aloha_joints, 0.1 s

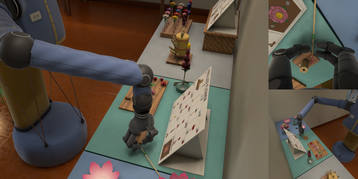R joints 102 38 -120 79 -70 13 -100, 894 -368 35, 0 0 -100, -63 -77 0, 15, tips 0 -19 159, 15 18 160, -15 18 160. Torso joints 569. Camera 1182 -1127 981, -31 72 -62, 92 40 1
[1.777, 0.661, -2.088, 1.373, -1.219, 0.226, -1.746, 0.10, 0.000, -0.019, 0.159, 0.015, 0.018, 0.160, -0.015, 0.018, 0.160, 0.569]

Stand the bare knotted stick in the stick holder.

[1.774, 0.662, -2.097, 1.378, -1.208, 0.226, -1.749, 0.10, 0.000, -0.019, 0.159, 0.015, 0.018, 0.160, -0.015, 0.018, 0.160, 0.569]
